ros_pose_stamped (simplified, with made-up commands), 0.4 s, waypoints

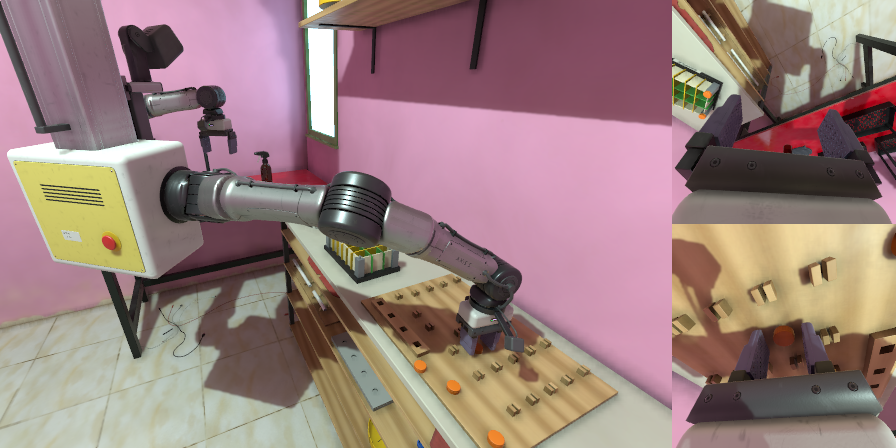R 40 -841 31, -1 0 -100, -50 87 0, 42. L 449 12 336, 0 0 -100, 0 100 0, 94. Base. Camera -544 -677 557, 88 23 -41, 25 -97 -1
right_pose: {position: {x: 0.0396, y: -0.8411, z: 0.0312}, orientation: {x: 0.257, y: -0.966, z: -0.002, w: 0.003}}
right_gripper: {position: 0.0425}
left_pose: {position: {x: 0.4487, y: 0.0123, z: 0.3362}, orientation: {x: 0.000, y: -1.000, z: 0.000, w: 0.000}}
left_gripper: {position: 0.0940}
base: {forward: 0.0000, left: 0.0000, turn_left: 0.000}

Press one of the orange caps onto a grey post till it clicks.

right_pose: {position: {x: 0.0396, y: -0.8413, z: 0.0220}, orientation: {x: 0.257, y: -0.966, z: -0.001, w: 0.003}}
left_pose: {position: {x: 0.4486, y: 0.0122, z: 0.3361}, orientation: {x: 0.000, y: -1.000, z: 0.000, w: 0.000}}
